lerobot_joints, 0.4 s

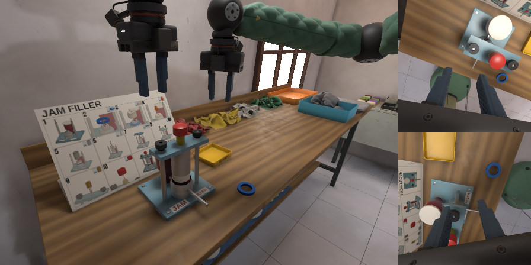R joints 64 39 -71 110 -109 98 -48, 714 -116 299, 0 0 -100, -91 -42 0, 39. L joints 74 39 -78 112 78 -96 81, 710 100 350, 0 0 -100, 18 -98 0, 39. Torso joints 888. Base. Camera 330 309 443, 68 -61 -42, -66 -75 2
{"right_j1.pos": 63.5, "right_j2.pos": 39.1, "right_j3.pos": -70.8, "right_j4.pos": 110.5, "right_j5.pos": -109.2, "right_j6.pos": 98.4, "right_j7.pos": -48.3, "right_grip.pos": 35, "left_j1.pos": 73.5, "left_j2.pos": 39.2, "left_j3.pos": -77.9, "left_j4.pos": 111.7, "left_j5.pos": 78.2, "left_j6.pos": -96.1, "left_j7.pos": 80.8, "left_grip.pos": 35, "t1.pos": 888.1, "forward.pos": 0.0, "left.pos": 0.0, "turn_left.pos": 0.0}

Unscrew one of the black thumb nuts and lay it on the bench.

{"right_j1.pos": 58.7, "right_j2.pos": 40.8, "right_j3.pos": -65.2, "right_j4.pos": 111.5, "right_j5.pos": -111.2, "right_j6.pos": 100.8, "right_j7.pos": -1.6, "right_grip.pos": 35, "left_j1.pos": 73.2, "left_j2.pos": 38.2, "left_j3.pos": -83.4, "left_j4.pos": 109.2, "left_j5.pos": 75.8, "left_j6.pos": -90.6, "left_j7.pos": 28.0, "left_grip.pos": 35, "t1.pos": 888.5, "forward.pos": 0.1, "left.pos": -0.1, "turn_left.pos": 0.0}
